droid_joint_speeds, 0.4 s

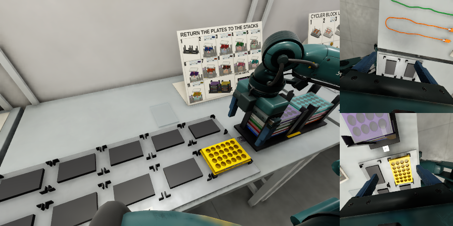R joints 80 80 -71 130 -85 98 -43, 328 -317 116, 0 0 -100, -100 -5 0, 104. L joints 107 98 -88 122 -82 109 -64, 290 436 163, -2 1 -100, 100 0 -2, 104. Torso joints 368. Base. Head -18 43. Camera 108 -26 443, 70 -23 -68, -31 -95 0

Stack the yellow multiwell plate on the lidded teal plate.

[-0.15, -0.21, -0.12, 0.14, -0.22, -0.15, 0.32, 0.06, 0.00, 0.00, 0.00, 0.00, 0.00, 0.00, 0.00, 0.06, 0.001, 0.000, 0.000, 0.000, 0.00, 0.00]
